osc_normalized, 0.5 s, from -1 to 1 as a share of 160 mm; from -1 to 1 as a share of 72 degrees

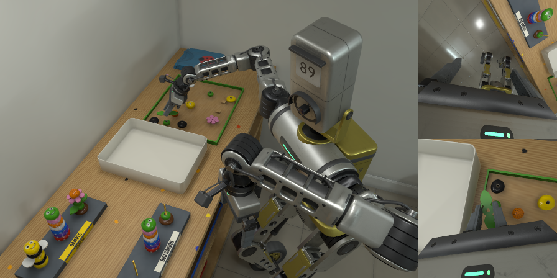R 342 -607 100, 48 -14 -87, -28 -96 0, 24. L 358 186 400, 0 0 -100, 0 -100 0, 110. Base. Camera 563 589 1069, -24 -69 -69, -95 33 1

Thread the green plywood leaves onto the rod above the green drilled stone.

[0.345, 0.673, 0.091, 0.000, -0.001, 0.196, 0.71, 0.000, 0.000, 0.000, 0.000, 0.000, 0.000, -1.00, 0.000, 0.000, 0.000]
